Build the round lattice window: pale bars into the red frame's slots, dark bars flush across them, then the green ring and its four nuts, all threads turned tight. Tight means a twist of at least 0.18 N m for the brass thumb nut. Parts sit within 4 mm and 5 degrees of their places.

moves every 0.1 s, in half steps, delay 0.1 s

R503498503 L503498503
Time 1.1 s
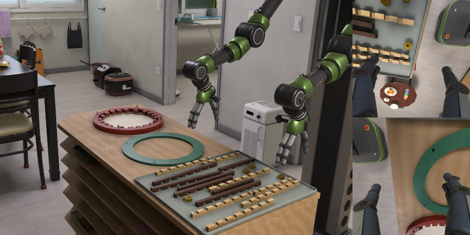C519 R532649673500600500424500434126t500425646i512574647m488574647e580563715 L604649590500600500576500566126t500575645i512426647m488426647e653563632

B501498500
B505492499
B509483497
B514473496
B518465495
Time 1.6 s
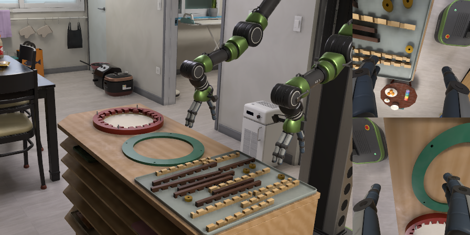C519 R526649676500600501424500435126t500425646i512574647m488574647e573562718 L598649592499600500576500565126t500575645i512426647m488426647e645563635

B522458494
B526452493
B528447492
B530443492
B531440491
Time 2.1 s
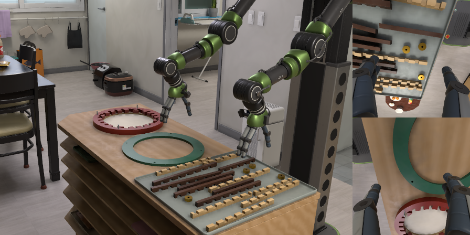C519 R493649693500600500422500437126t500425646i512574647m488574647e546563732 L562649607500600500578500563126t500575645i512426647m488426647e616563646

B533437491
B533437491
L501496504 B533438491
B532440491
B530443491
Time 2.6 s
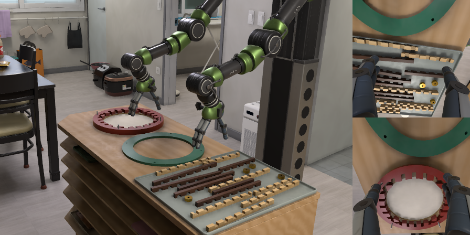C519 R460649712500600500420500440126t500425646i512574647m488574647e511563750 L527649624500600500580500560126t500575645i512426647m488426647e578563662

B527448492
B524454493
B521461494
B517468495
B513476497
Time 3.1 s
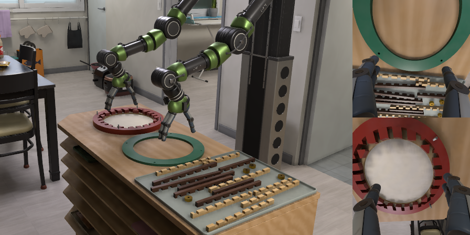C519 R435650727500600500419500442126t500425646i512574647m488574647e488563764 L500649637500600500581500558126t500575645i512426647m488426647e553563675

B508484498
hold
hold
hold
hold
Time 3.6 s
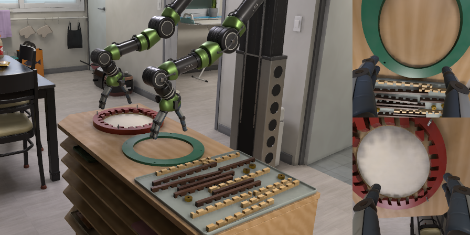C519 R432649729500600500419500442126t500425646i512574647m488574647e484563767 L496649639500600500581500558126t500575645i512426647m488426647e549563677

hold
hold
R489502515494496502500t500503500i500497500m500497500 L501498494499504506500
R476502528488490507500t500512500i500489500m500489500 L506498482499512511500
R457502558477480516500i500488500m500488500 L517496458496526524500
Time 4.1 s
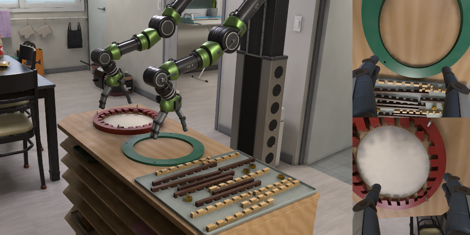C519 R430650731499600498420498440124t500429646i512570647m488570647e484564768 L496649638498600500582502557126t500575645i512426647m488426647e549564677

R443500591469468525500t500511499i500489499m500489499 L526492440495540532500
R448490629467454535500t500510499i500490499m500490499 L540482426492554538500
R465478656471444540500t500511500i500489500m500489500 L553470423488564536500
R497460669481436539500t500512500i500488500m500488500 L568456426483570530500
R524446670491434536500t500513500i500487500m500487500 L582444430478574521500
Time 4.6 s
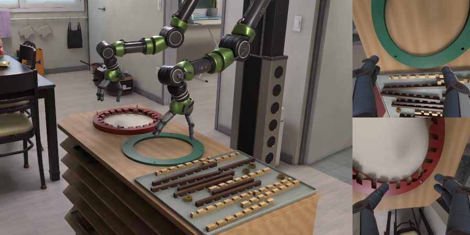C519 R421646757481594473449467420084t500449646i512550647m488550647e500581789 L504644623473596500595527519126t500575645i512426647m488426647e563574679

R548434662501436530500t500512500i500488500m500488500 L594432438478576511500
R563424655509440526500t500512500i500488500m500488500 L603424446477576501500
R573418648515444519500t500503500i500497500m500497500 L610416454478574492500
R577412641520448515500t500511499i500492500m500492500 L617410460479572484500
R578406638522452508500t500501500i500499500m500499500 L621404468481568477500
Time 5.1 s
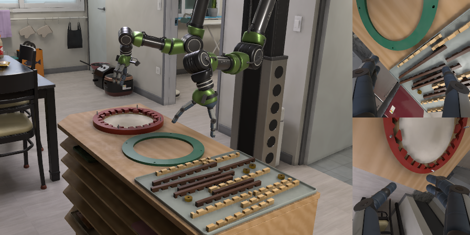C519 R432633785479593470486467407062t500460645i512539647m488539647e525589802 L522630613472596500592526470126t500575645i512426647m488426647e577581684

R577404634524456504500t500510499i500492499m500492499 L625400472486566470500
R575400632526458500500t500500501i500498500m500498500 L625396475489564465500
R574400634526462497500t500507499i500495499m500495499 L625394475492562462500
R573398632526466494500t500498500i500501500m500501500 L625392475497560459500
R570396632526470491500t500498500 L623392473501558457500
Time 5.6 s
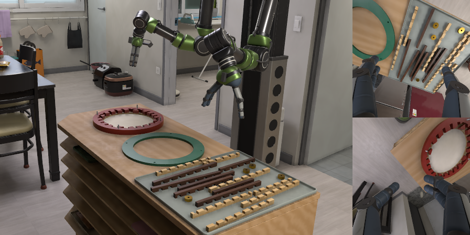C519 R449611814486597481516484403049t500467645i512533646m488533646e537590805 L550608606497600500570502429126t500575645i512426647m488426647e583584687

R570396632525472487500i500502501m500502501 L615396473504554458500
R567398631525474487500 L605404473505550459500
R566404627524478485500 L583424478505538468500
R561414615521482485500 L560444484504528476500
R549432591517486486500 L535466492
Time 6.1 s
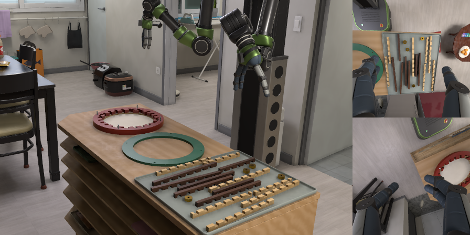C519 R461593837495600495530496405054t500464645i512535647m488535647e534590806 L567593602519598500547491412126t500575645i512426647m488426647e584582683

R535452564512490490500 L517484496501508492500
R521472537
L503500500
hold
hold
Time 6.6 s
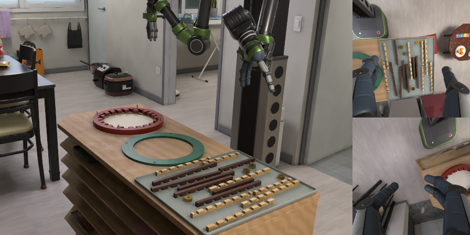C519 R466587845500600500534500406054t500464645i512535647m488535647e531590807 L569591601523597500544490411126t500575645i512426647m488426647e584582682

L501500502
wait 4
R504500502 L504498502
hold
hold
hold
R501498502
hold
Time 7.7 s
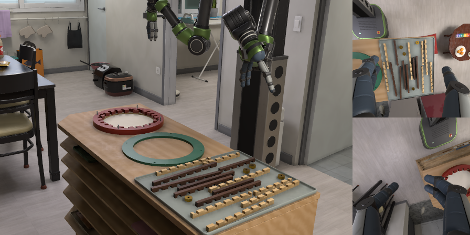C519 R466587845500600500534500406054t500464645i512535647m488535647e531590807 L569591601523597500544490411126t500575645i512426647m488426647e584582682

hold
L493506516501498504500t500492500i500509500m500509500
L480514535499494508500t500488500i500512500m500512500
L458528571500490516500t500488500i500511500m500511500
R503500503 L436540602498486523500t500489499i500511499m500511499
L423550626499482527500t500489500i500511500m500511500
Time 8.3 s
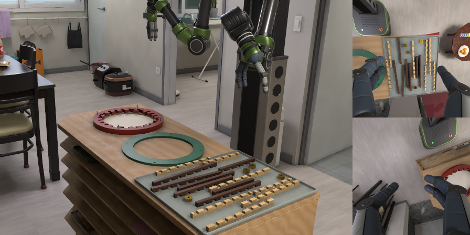C519 R466587845500600500534500406054t500464645i512535647m488535647e531590807 L562596612514599500549493413102t500560646i512441647m488441647e585585688

L419552631497482528500t500489500i500511500m500511500
L434544612499484524500t500488500i500512500m500512500
L452532581500488518500t500488500i500512500m500512500
L474518547t500489500i500512500m500512500
Lt500488500i500512500m500512500
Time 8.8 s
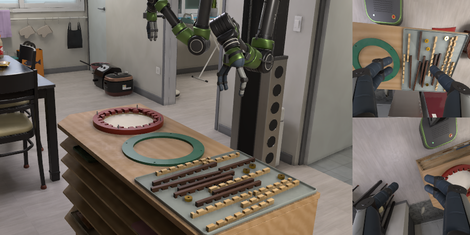C519 R466587846500600500534500406054t500464645i512535647m488535647e531590807 L550603630501600500558499418068t500543646i512458647m488458647e590588701

Lt500488500i500512500m500512500
Lt500488500i500512500m500512500
Lt500488500i500512500m500512500
Lt500488500i500512500m500512500
Lt500494500i500505500m500505500
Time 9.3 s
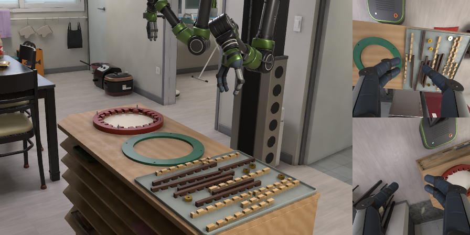C519 R466587846500600500534500406054t500464645i512535647m488535647e531590807 L550603631500600500558500418037t500527646i512474647m488474647e590588702

L501500502498500501500t500492498i500506499m500506499
R503500500 Lt500495500i500505500m500505500
R503508500e500508500 L501508502t500492497i500506498m500506498e500508500
R503518500e498520501 L503518500t500499500i500502500m500502500e499520498
R501532502e498534501 L503532500t500496499i500504499m500504499e499534498
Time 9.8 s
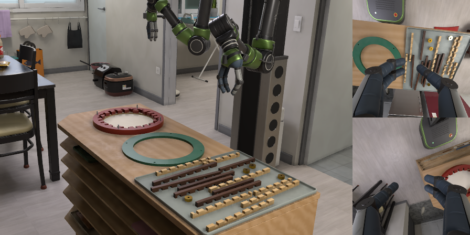C519 R466588846500600500534500406054t500464645i512535647m488535647e531591807 L550604631500600500558500418020t500518644i512481646m488481646e591589702

R501544502e498546501 L503544500t500490497i500508498m500508498e499544498
R501556502e502552499 L502556499t500500501i500500501m500500501e500552500
R503566500e510556497 L501568502t500496499i500504499m500504499e503556503
R503564500e507556496 L501566502t500507503i500496502m500496502e501556502
R503560500e504556499 L501560502e500556500
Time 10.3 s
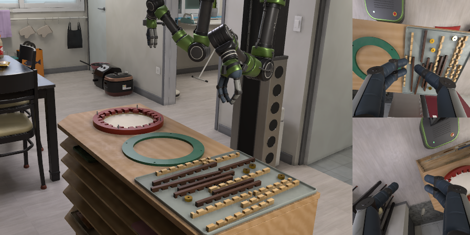C519 R466601846500600500534500406054t500464645i512535647m488535647e532601807 L550617631500600500558500418015t500516644i512484646m488484646e591599703

R503556500e500556500 L503554500e499556498
R501556502e500556500 L503554500e499556498
R501554502e498556501 L503554500e499556498
R501554502e498556501 L503554500e499556498
R503556500e500556500 L501556502e499556498
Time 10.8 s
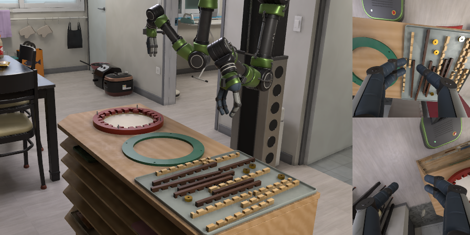C519 R466611846500600500534500406054t500464645i512535647m488535647e532612807 L550627631500600500558500418021t500519646i512482647m488482647e591611703

R503554500e500556500 L501554502e499556498
R503556500e500556500 L501556502e499556498
R501556502e500556500 L503556500e500556500
R501554502e498556501 L503554500e499556498
R503554500e498556501 L503554500e499556498
